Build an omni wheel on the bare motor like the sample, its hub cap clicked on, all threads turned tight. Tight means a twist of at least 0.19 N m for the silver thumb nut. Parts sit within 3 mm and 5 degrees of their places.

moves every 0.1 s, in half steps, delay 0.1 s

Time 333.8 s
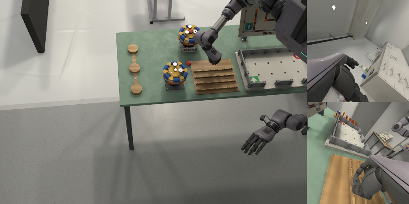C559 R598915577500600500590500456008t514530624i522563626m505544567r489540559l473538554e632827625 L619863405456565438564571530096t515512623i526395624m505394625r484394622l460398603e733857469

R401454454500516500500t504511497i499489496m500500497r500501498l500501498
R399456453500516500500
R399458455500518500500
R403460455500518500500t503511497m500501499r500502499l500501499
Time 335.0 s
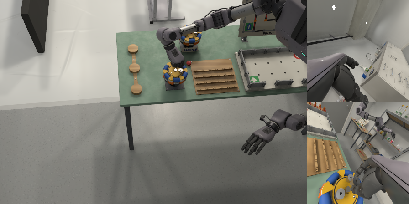C559 R537890548500600499569499428009t515530624i522563625m505545563r488543556l472540551e595836590 L619863404456565438564571530096t515512623i526395624m505394625r484394622l460398603e733857469

R466526483
R488532493501502502500
R498526501
hold
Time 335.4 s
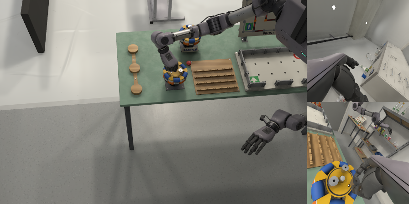C559 R531895545500600499567499426009t515530624i522563625m505545563r488543556l472540551e589835577 L619863405456565438564571530096t515512623i526395624m505394625r484394622l460398603e733857469

hold
hold
hold
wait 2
R501502502502500499500
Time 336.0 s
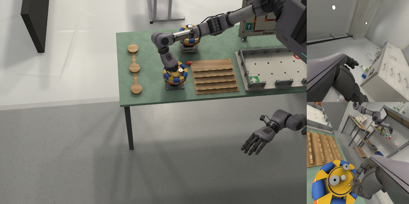C559 R530895545500600499567500426009t515530624i522563625m505545563r488543556l472540551e589836577 L619863405456565438564571530096t515512623i526395624m505394625r484394622l460398603e733857469

R502504501
R502506499502500499500
R500508500
R500508500
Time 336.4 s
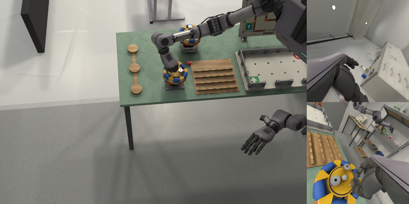C559 R531896546500600500567500426009t515530624i522563625m505545563r488543556l472540551e589836576 L619863405456565438564571530096t515512623i526395624m505394625r484394622l460398603e733857469

R498508501
R501508502
R500506500
R500506500
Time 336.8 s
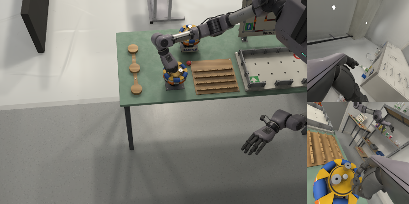C559 R531898546500600500567500426009t515530624i522563625m505545563r488543556l472540551e589836575 L619863404456565438564571530096t515512623i526395624m505394625r484394622l460398603e733857469

hold
R500500500
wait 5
R500500500500504500500
R498500501500520500500
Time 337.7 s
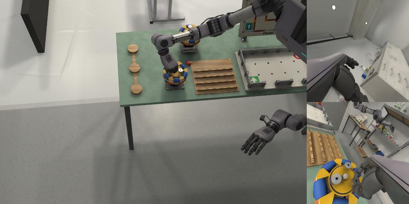C559 R531898546500600500567500425009t515530624i522563625m505545563r488543556l472540551e589836575 L619863405456565438564571530096t515512623i526395624m505394625r484394622l460398603e733857469

R498500501500536500500
R501502502500546500500
R501502502500546500500t502508498i499492498
R501500502498530501500t501503499i500497499
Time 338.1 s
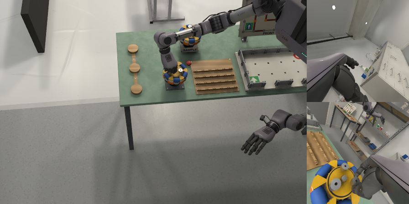C559 R531898546500600501545501411009t514530624i522563625m505545563r488543556l472540551e592837582 L619863405456565438564571530096t515512623i526395624m505394625r484394622l460398603e733857469

Rt501500500i500501500
Rt501499500
R500500500500500500500i500501500
Rt500499500
Rt500497500i500502500
Ri500502500
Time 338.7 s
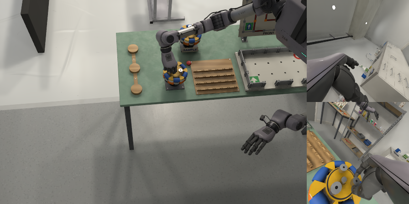C559 R531898546500600500537500407011t515529624i522565626m505545563r488543556l472540551e595837587 L619863405456565438564571530096t515512623i526395624m505394625r484394622l460398603e733857469

Rt500498500
Rm500499505r500498504l500499504
R502500499m500498507r500497506
R516500506m500499509r500498507l500499505
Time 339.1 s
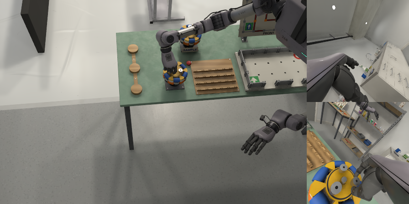C559 R531898546500600500537500407015t514526624i522567626m505544564r488543556l472539551e595837587 L619863405456565438564571530096t515512623i526395624m505394625r484394622l460398603e733857469

R527498515m500500506r500499506l500499505
R515498529m500501504r500500504
R489498534t501499500r500500503l500499503
R478498511r500500502
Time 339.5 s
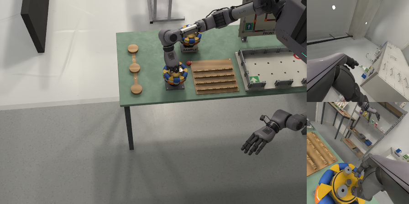C559 R534898549500600501537500407014t514526624i522567626m505543573r489540564l473538558e597836592 L620863405456565438564571530096t515512623i526395624m505394625r484394622l460398603e733857469

R480500483m500500501
R477500471i500501500
R464498477
R458498498501502502500
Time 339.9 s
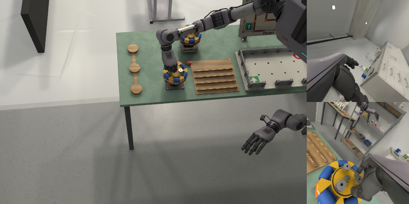C559 R531898548501600500538500407016t515525624i522570626m505544574r489540566l473537559e594836588 L620863405456565438564571530096t515512623i526395624m505394625r484394622l460398603e733857469

R467498510i500495499
R500502479i500494499
R527504444i500493499
R534504459
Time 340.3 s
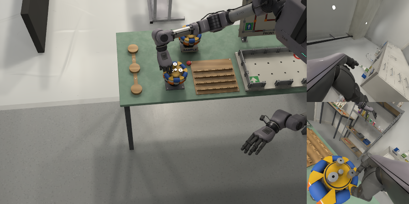C559 R525898546500600500537500407016t515525624i522569626m505544574r489540566l473537559e590835582 L619863405456565438563571530096t515512623i526395624m505394625r484394622l460398603e733857469

R525500501i500501500
R525498528
R534500523
R540502501499502498500t504502500
